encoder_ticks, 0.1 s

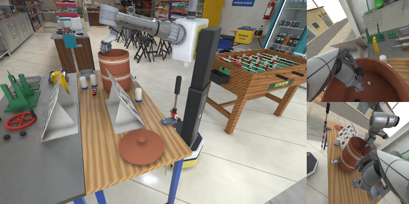R joints 81 32 -55 62 -69 84 119, 645 17 1189, 0 0 -100, -27 96 0, 36, tips 14 25 134, 25 77 136, 6 77 136, -11 43 71. L joints 90 71 -85 105 -110 103 -40, 589 355 1126, 16 0 -99, -4 -100 0, 15, tips 16 -28 122, 18 -72 123, 7 -47 75, -11 -44 67. Torso joints 811. Base. Camera -402 1214 1481, 44 -72 -54, -84 -54 4
2968,2412,1426,2748,1260,3003,3403,36,14,25,134,25,77,136,6,77,136,-11,43,71,3067,2859,1076,3240,801,3222,1593,15,16,-28,122,18,-72,123,7,-47,75,-11,-44,67,811,0,0,2048

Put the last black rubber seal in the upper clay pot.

2968,2413,1426,2749,1260,3003,3403,36,15,25,134,25,77,135,6,77,136,-11,43,71,3030,2843,1067,3241,776,3193,1621,12,16,-31,122,18,-70,122,7,-47,76,-11,-44,67,811,0,0,2048
